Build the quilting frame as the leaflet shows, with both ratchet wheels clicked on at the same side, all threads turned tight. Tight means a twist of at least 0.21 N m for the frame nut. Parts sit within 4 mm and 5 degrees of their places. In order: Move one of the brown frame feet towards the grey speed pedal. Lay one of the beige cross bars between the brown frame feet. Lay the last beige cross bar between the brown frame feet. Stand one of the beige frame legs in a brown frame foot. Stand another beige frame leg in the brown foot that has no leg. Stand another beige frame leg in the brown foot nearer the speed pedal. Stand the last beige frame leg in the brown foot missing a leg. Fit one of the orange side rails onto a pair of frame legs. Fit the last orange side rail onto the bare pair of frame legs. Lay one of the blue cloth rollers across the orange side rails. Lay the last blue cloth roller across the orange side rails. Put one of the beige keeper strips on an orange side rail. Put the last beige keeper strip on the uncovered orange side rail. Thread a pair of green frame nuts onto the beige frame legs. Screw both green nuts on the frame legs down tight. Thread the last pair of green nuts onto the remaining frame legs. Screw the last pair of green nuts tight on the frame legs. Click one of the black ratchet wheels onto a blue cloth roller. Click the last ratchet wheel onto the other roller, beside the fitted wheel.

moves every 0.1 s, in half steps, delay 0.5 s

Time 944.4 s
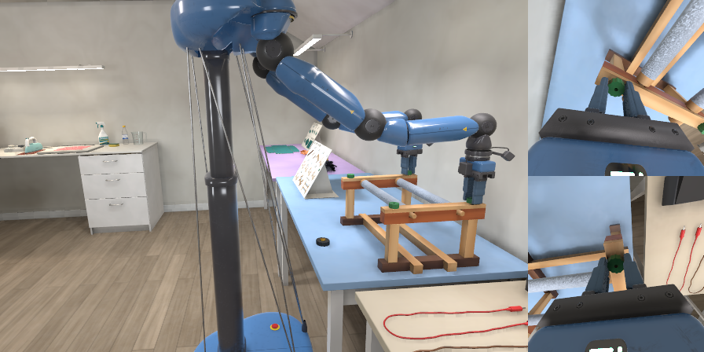C513 R660582501500600500511500401029e580521511 L651583601499600500404499471029e573522615

R499500502500394500500 L498498499498606499500
R500498500500396500500 L498498499498606499500
R498498499500396500500 L500498500498604499500
R498498499500396500500 L500498500498604499500
R497500501500396500500 L500498500499604497500
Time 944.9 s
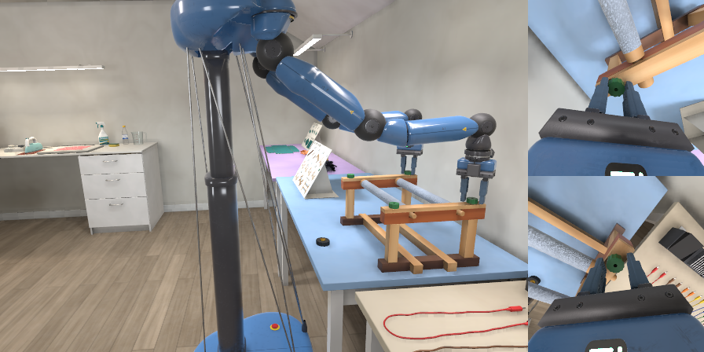C513 R660582501500600500581500442039e580521511 L651583601499600500423500564029e573522615

R500500500500396500500 L500498500498604499500
R500500500500394500500 L500498500500606500500
R500498500500396500500 L500498500500604500500
R497498501500396500500 L500498500498604499500
R499498502500396500500 L500498500498604499500
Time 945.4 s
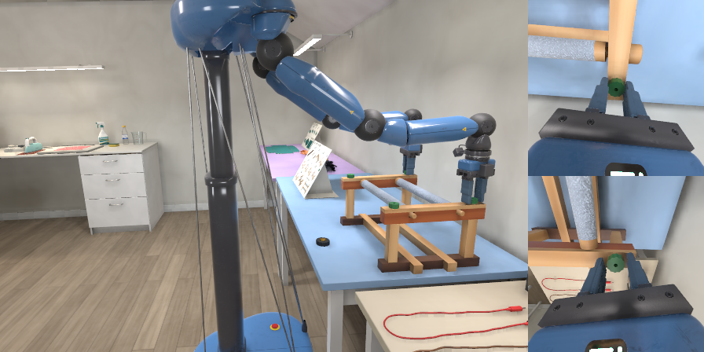C513 R659582501500600500593500537039e580521511 L651583601499600500513500599029e573522615

R500500500500396500500 L500498500500604500500
R500500500500396500500 L500498500500604500500
R498500499500396500500 L499498502498606499500
R500498500498396499500 L499498502498606499500
R500498500498394499500 L500498500500604500500
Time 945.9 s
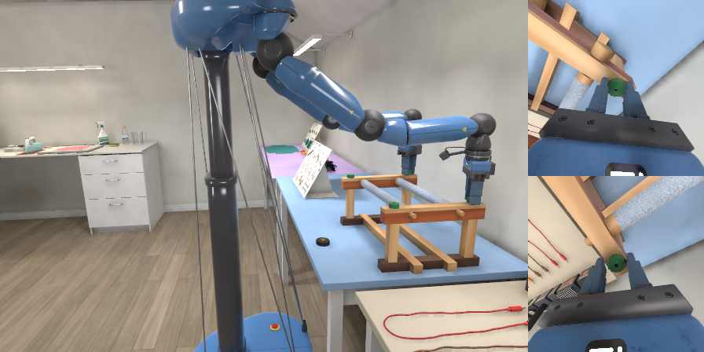C513 R659582501500600500519500598039e580522511 L651583601500600500590500543029e573522615

R499500502500394500500 L500498500501604498500
R499500502500396500500 L500498500500606500500
R500498500500396500500 L500498500500606500500
R498498499500396500500 L500498500498596499510
R498500499500396500500 L500498500498556499500
